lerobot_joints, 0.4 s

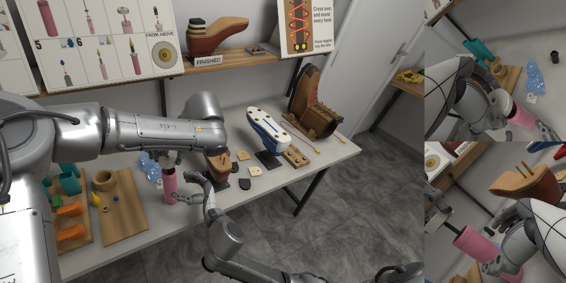R joints 10 9 -43 115 -49 -57 140, 597 -25 115, 76 64 -14, 65 -76 0, 65, tips 12 10 134, 25 92 136, 6 92 135, -11 92 131. L joints 113 31 -96 104 89 -96 142, 629 4 224, 0 0 -100, -63 -77 0, 47, tips 13 -18 134, 25 -81 135, 6 -82 136, -11 -46 60. Torso joints 626. Base. Camera 176 118 713, 64 -37 -67, -44 -89 7
{"right_j1.pos": 10.0, "right_j2.pos": 9.4, "right_j3.pos": -43.4, "right_j4.pos": 115.5, "right_j5.pos": -48.6, "right_j6.pos": -57.0, "right_j7.pos": 140.0, "right_grip.pos": 63, "right_thumb_x.pos": 12.0, "right_thumb_y.pos": 10.4, "right_thumb_z.pos": 134.1, "right_index_x.pos": 24.7, "right_index_y.pos": 91.5, "right_index_z.pos": 135.7, "right_middle_x.pos": 6.1, "right_middle_y.pos": 91.9, "right_middle_z.pos": 135.2, "right_ring_x.pos": -11.1, "right_ring_y.pos": 92.4, "right_ring_z.pos": 131.3, "left_j1.pos": 113.4, "left_j2.pos": 31.3, "left_j3.pos": -96.4, "left_j4.pos": 103.9, "left_j5.pos": 88.7, "left_j6.pos": -95.7, "left_j7.pos": 141.6, "left_grip.pos": 45, "left_thumb_x.pos": 13.3, "left_thumb_y.pos": -18.1, "left_thumb_z.pos": 133.9, "left_index_x.pos": 25.4, "left_index_y.pos": -80.9, "left_index_z.pos": 135.4, "left_middle_x.pos": 6.2, "left_middle_y.pos": -81.6, "left_middle_z.pos": 135.5, "left_ring_x.pos": -10.9, "left_ring_y.pos": -46.2, "left_ring_z.pos": 60.0, "t1.pos": 626.1, "forward.pos": 0.0, "left.pos": 0.0, "turn_left.pos": 0.0}

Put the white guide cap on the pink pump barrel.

{"right_j1.pos": 13.8, "right_j2.pos": 6.8, "right_j3.pos": -43.1, "right_j4.pos": 109.2, "right_j5.pos": -49.4, "right_j6.pos": -56.4, "right_j7.pos": 142.4, "right_grip.pos": 63, "right_thumb_x.pos": 12.4, "right_thumb_y.pos": 10.1, "right_thumb_z.pos": 134.2, "right_index_x.pos": 24.7, "right_index_y.pos": 91.4, "right_index_z.pos": 135.6, "right_middle_x.pos": 6.1, "right_middle_y.pos": 92.1, "right_middle_z.pos": 135.3, "right_ring_x.pos": -11.2, "right_ring_y.pos": 92.3, "right_ring_z.pos": 131.3, "left_j1.pos": 111.8, "left_j2.pos": 30.5, "left_j3.pos": -97.4, "left_j4.pos": 104.6, "left_j5.pos": 86.8, "left_j6.pos": -94.8, "left_j7.pos": 143.5, "left_grip.pos": 31, "left_thumb_x.pos": 15.3, "left_thumb_y.pos": -47.2, "left_thumb_z.pos": 127.7, "left_index_x.pos": 23.8, "left_index_y.pos": -66.0, "left_index_z.pos": 132.4, "left_middle_x.pos": 6.0, "left_middle_y.pos": -67.0, "left_middle_z.pos": 131.5, "left_ring_x.pos": -10.8, "left_ring_y.pos": -45.4, "left_ring_z.pos": 60.6, "t1.pos": 625.4, "forward.pos": -0.1, "left.pos": 0.1, "turn_left.pos": 0.0}
